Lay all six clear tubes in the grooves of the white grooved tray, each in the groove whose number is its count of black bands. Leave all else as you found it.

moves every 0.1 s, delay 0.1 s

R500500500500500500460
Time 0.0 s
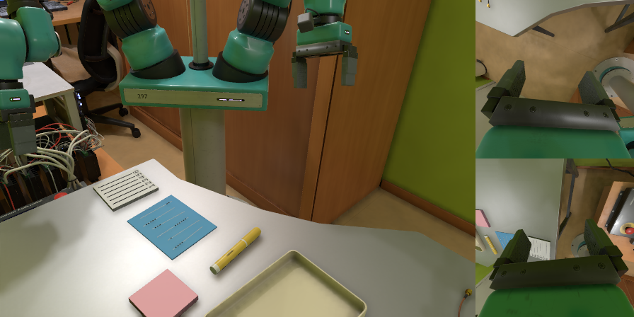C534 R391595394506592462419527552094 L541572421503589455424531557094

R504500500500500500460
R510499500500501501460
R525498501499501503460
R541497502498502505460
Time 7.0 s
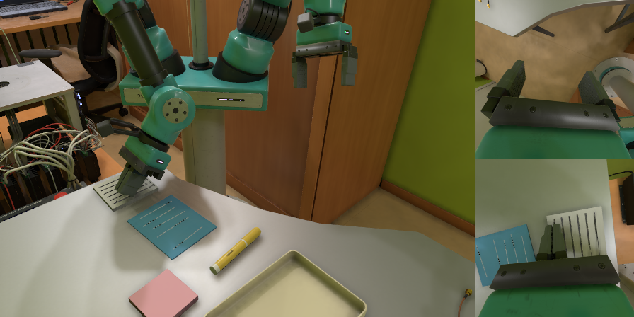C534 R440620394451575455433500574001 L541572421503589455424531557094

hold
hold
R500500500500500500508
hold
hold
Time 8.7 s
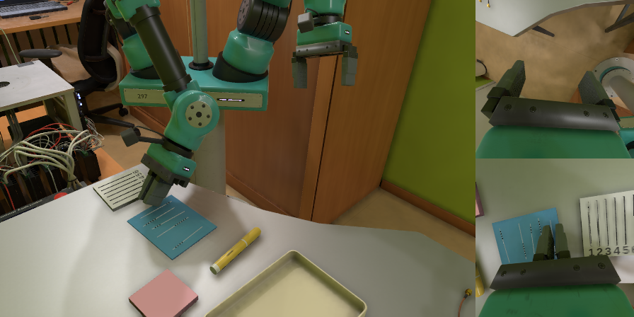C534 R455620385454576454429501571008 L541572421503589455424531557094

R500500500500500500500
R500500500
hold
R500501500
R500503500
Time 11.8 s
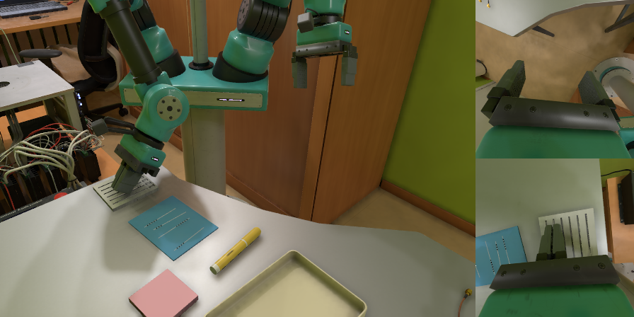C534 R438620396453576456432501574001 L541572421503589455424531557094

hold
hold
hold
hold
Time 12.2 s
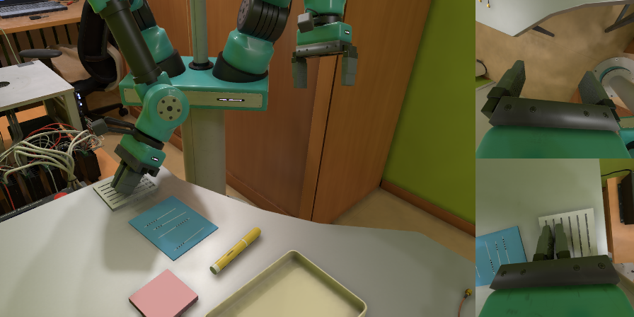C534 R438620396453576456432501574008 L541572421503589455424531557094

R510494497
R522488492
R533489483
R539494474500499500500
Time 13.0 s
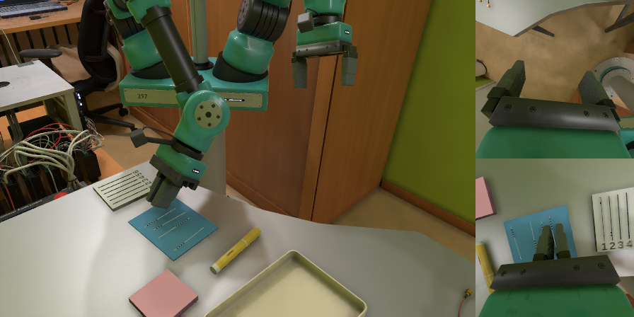C534 R461618381453576455431500573008 L541572421503589455424532557094

R506509488
R502503496
hold
hold
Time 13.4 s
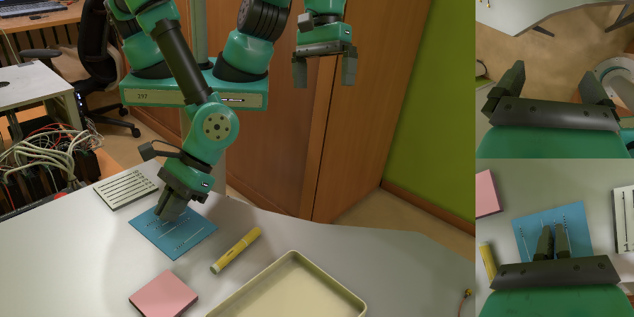C534 R464621377453576455431500573008 L541572421503589455424531557094

R499502500
R499504500
R499504500
hold
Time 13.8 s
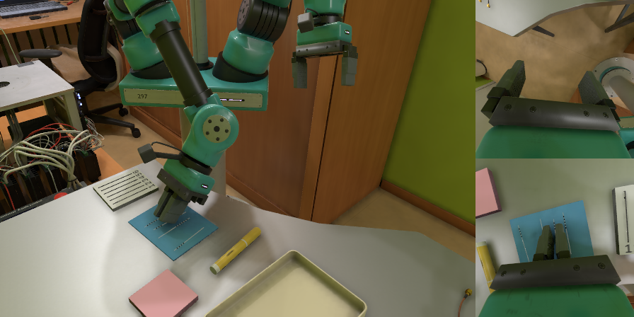C534 R464622377453576455431500573008 L541572421503589455424531557094

hold
R500502500500500500497
hold
hold
hold
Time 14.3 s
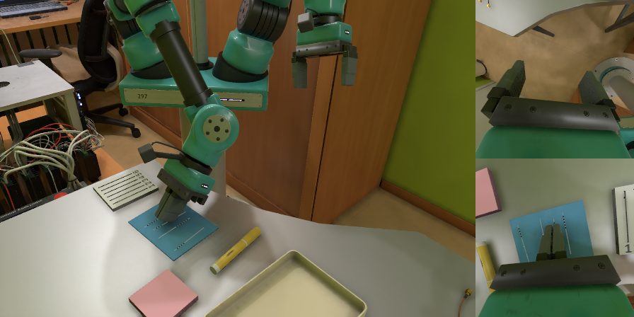C534 R464622377452575455431500573001 L541572421503589455424531557094

hold
hold
R497496505
R493490512
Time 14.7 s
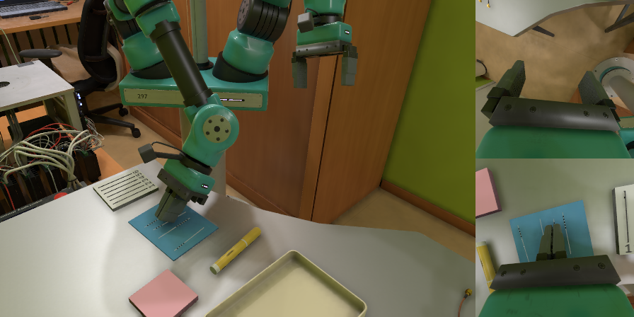C534 R464622377453575455431500573001 L541572421503589455424531557094

R483487521
R473490527
R465493530500501499500
R464496529
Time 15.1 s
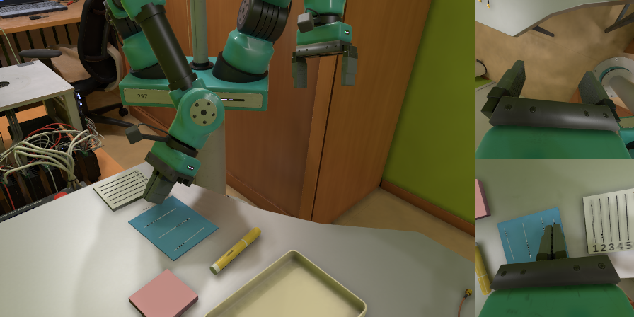C534 R455617387453575455431501573001 L541572421503589455424531557094

R464499528500501500500
R464502526
R471507517
R481510508
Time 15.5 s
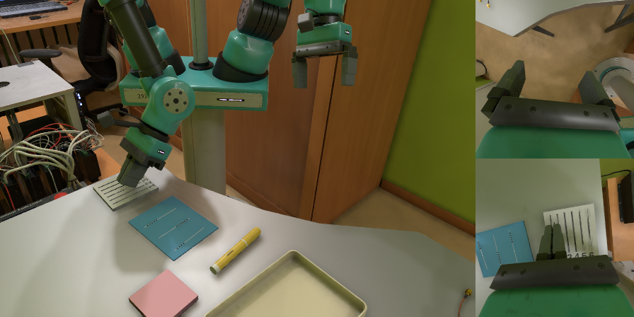C534 R439617398453575455432501573001 L541572421503589455424531557094

R490509503
R496506501
hold
hold
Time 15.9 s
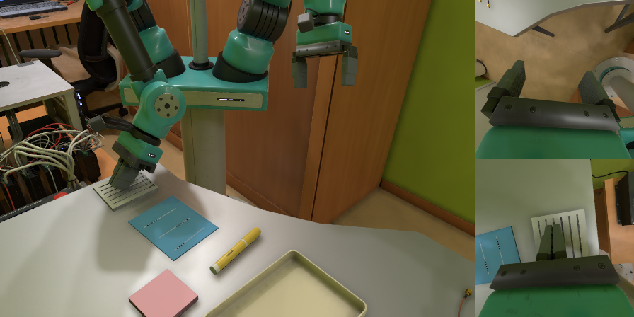C534 R435620399452576455432501573001 L541572421503589455424531557094

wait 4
R500500500500500500508
hold
hold
hold
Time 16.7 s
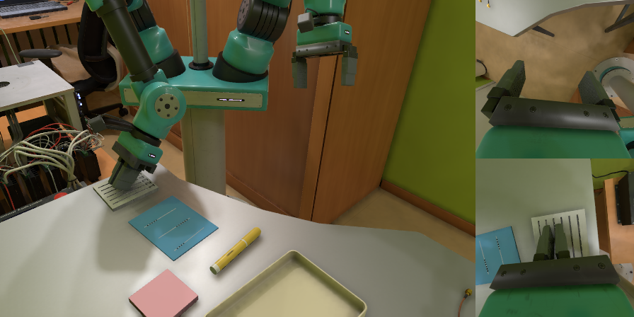C534 R435620399452576455432501573008 L541572421503589455424531557094

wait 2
R507495498
R515490494
R526490484500498500500
R534494474500496500500
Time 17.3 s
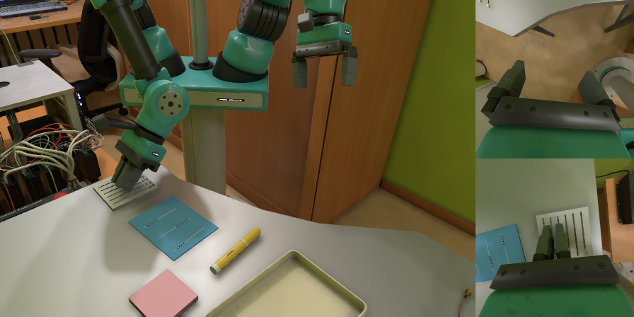C534 R439618398452576455432501573008 L541572421503589455424531557094

R541496467500495501500
R542497465500496501500
R542500464500496500500
R541502462500495500500
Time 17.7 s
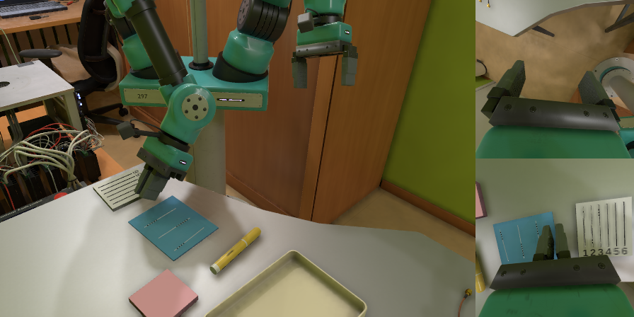C534 R455616385455575453428500569008 L541572421503589455424532557094

R538505462499495500500
R535507465499496500500
R523509474499497500500
R511510483
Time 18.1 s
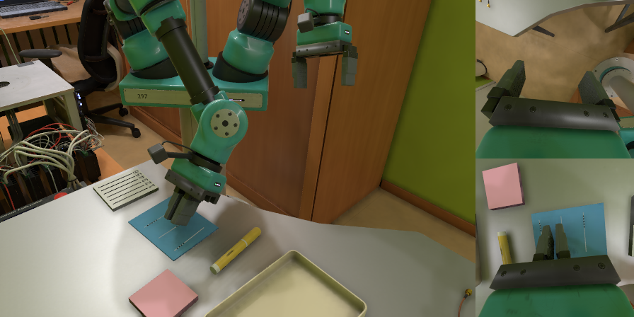C534 R472618369458575450424500565008 L541572421503589455424532557094

R502507491
hold
hold
hold
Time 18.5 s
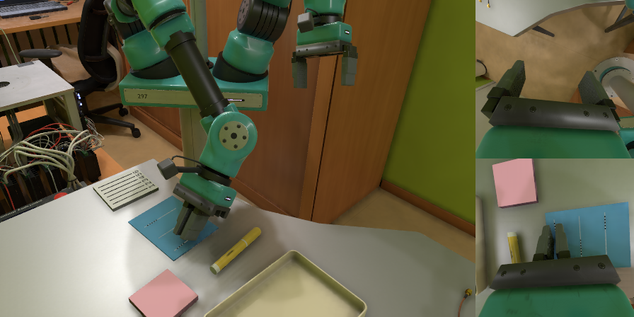C534 R475621365458575449423501564008 L541572421503589455424531557094

R500502500500499500500
R500504500
hold
R500501500
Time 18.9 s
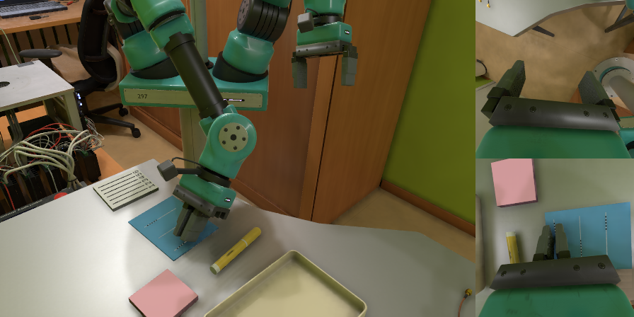C534 R475622365459575448422501563008 L541572421503589455424531557094

R500501500500500500497
hold
hold
hold
hold
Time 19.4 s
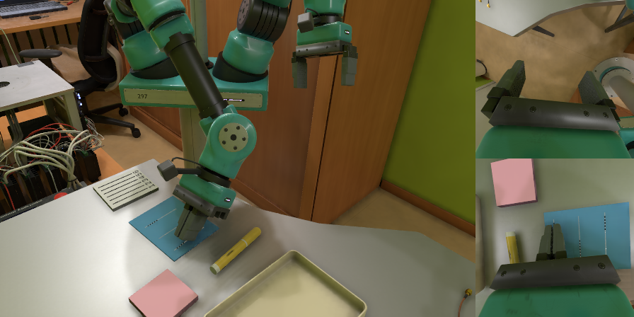C534 R475622365459575448422501563001 L541572421503589455424531557094

hold
hold
hold
R498497505
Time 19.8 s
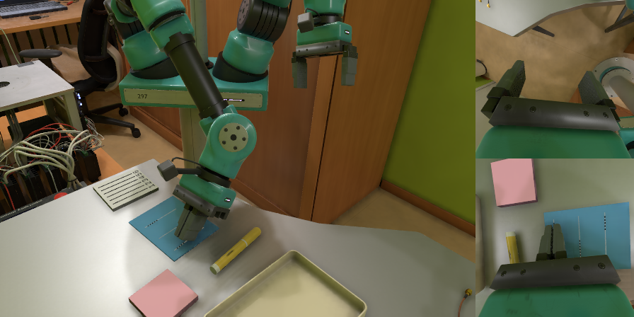C534 R475622365459575448422501563001 L541572421503589455424531557094

R494492511500501500500
R485490520500502500500
R475491527500503500500
R468493531500504500500
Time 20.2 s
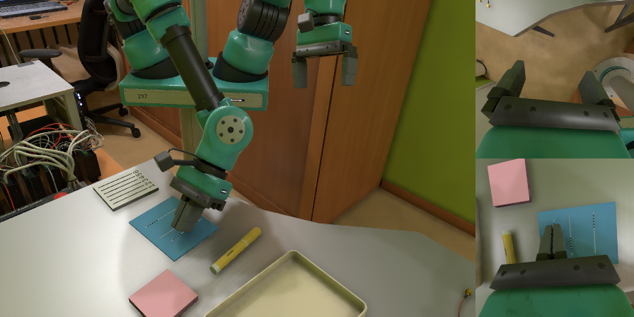C534 R472619370458575449423501564001 L541572421503589455424531557094

R466494533500504500500
R464496533500504500500
R463497532501504500500
R462499532501504500500
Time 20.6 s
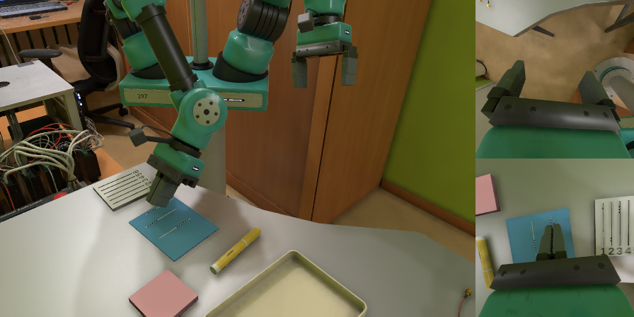C534 R457616383456575451427501568001 L541572421503589455424531557094

R462500532500504501500
R463502530500504501500
R466504526501504500500
R474507517
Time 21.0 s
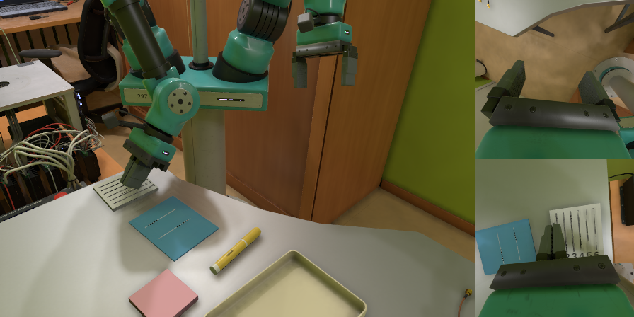C534 R441616397452574453430501572001 L541572421503589455424531557094

R483508508500501500500
R492508503
R498506501
R500503500
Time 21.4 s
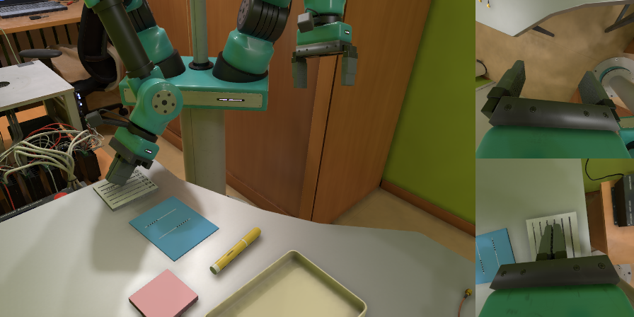C534 R433620401452575455432501573001 L541572421503589455424531557094

hold
hold
hold
R500500499500500500508
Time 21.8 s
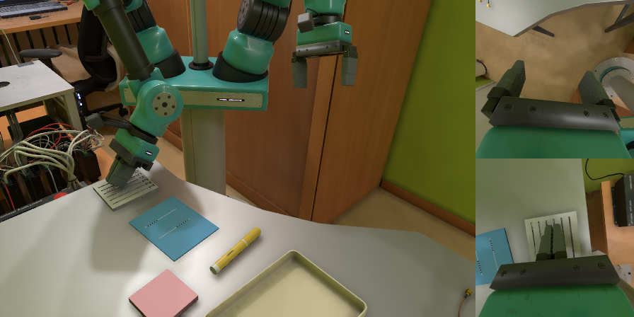C534 R433620401451575455432500573001 L541572421503589455424531557094

hold
R500500500
hold
hold
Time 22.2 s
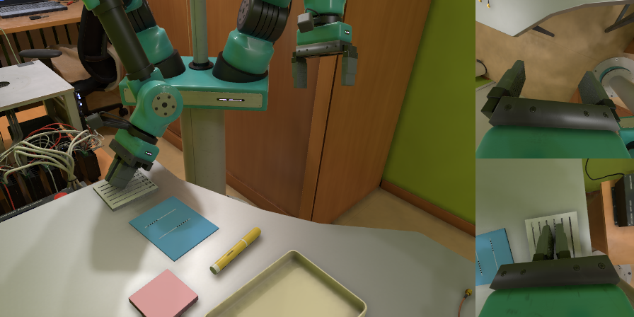C534 R433620401451575455432500573008 L541572421503589455424531557094

hold
hold
R506494498
R514489495
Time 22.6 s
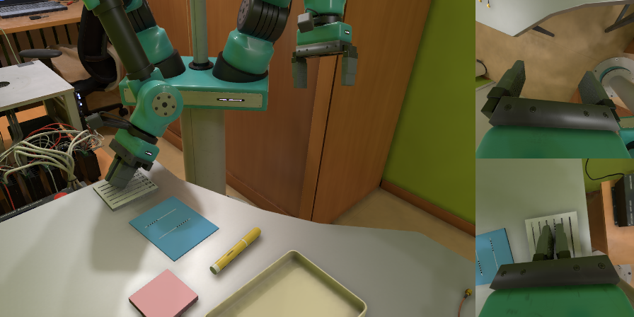C534 R433620401451575455432500573008 L541572421503589455424531557094

R525490486501498500500
R532494477501497499500
R534497472500497499500
R533500471500497499500
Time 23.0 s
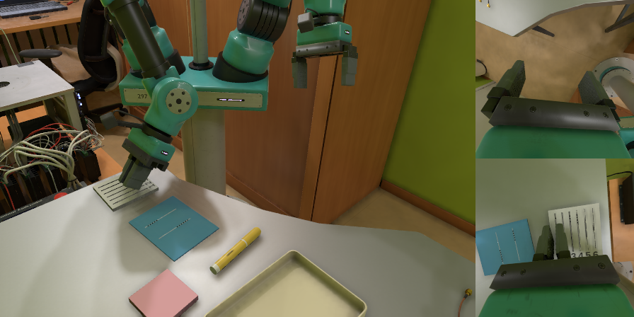C534 R444616394453576454430500572008 L541572421503589455424531557094

R533503469501497500500
R529506469501497500500
R520510475500497499500
R508511484
